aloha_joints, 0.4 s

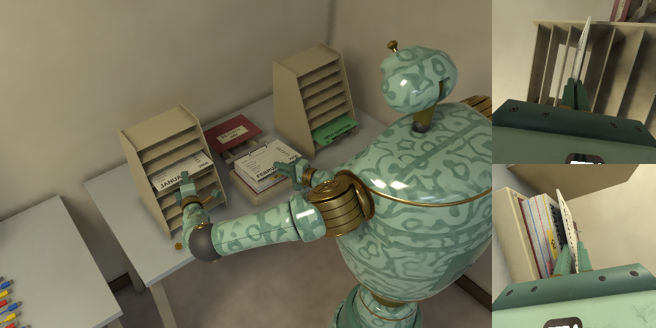R joints 49 14 -99 72 -36 -62 -130, 550 7 904, 93 35 -12, 13 1 99, 13. L joints 60 52 -97 71 75 45 73, 630 334 998, 94 -34 0, 0 -1 -100, 3. Torso joints 425. Base. Camera -390 722 2041, 62 -38 -69, -57 -82 -6
[1.043, 0.905, -1.697, 1.238, 1.305, 0.786, 1.277, 0.03, 0.856, 0.248, -1.732, 1.258, -0.636, -1.087, -2.271, 0.12, 0.425, 0.000, 0.000, 0.000]

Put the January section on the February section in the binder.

[0.963, 1.084, -1.704, 1.539, 1.366, 0.898, 1.047, 0.00, 0.791, 0.371, -1.745, 1.446, -0.670, -1.196, -2.276, 0.20, 0.424, 0.000, 0.000, 0.000]
